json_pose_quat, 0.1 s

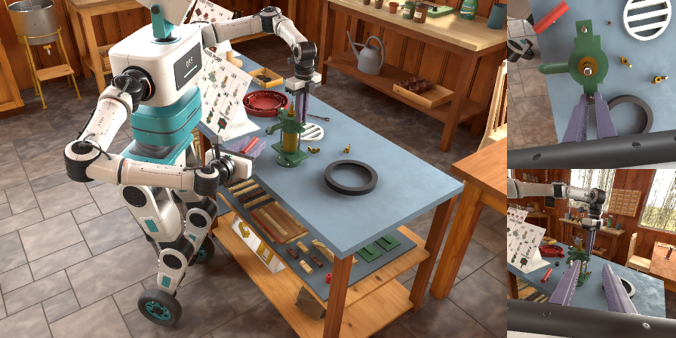R 444 -219 337, 16 98 -14, 99 -16 0, 40. L 501 163 223, 0 0 -100, 59 81 0, 12. Base. Camera 785 -1251 1037, -26 77 -59, 95 31 -1
{"right": {"position": [0.444, -0.219, 0.337], "rotation": [0.423, -0.575, -0.490, -0.500], "gripper": 0.040}, "left": {"position": [0.501, 0.163, 0.223], "rotation": [0.002, -0.308, -0.951, 0.001], "gripper": 0.012}, "base": [0.000, 0.000, 0.000]}

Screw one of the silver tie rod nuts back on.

{"right": {"position": [0.443, -0.219, 0.337], "rotation": [0.422, -0.575, -0.489, -0.501]}, "left": {"position": [0.500, 0.162, 0.223], "rotation": [0.005, -0.306, -0.952, 0.002], "gripper": 0.027}}
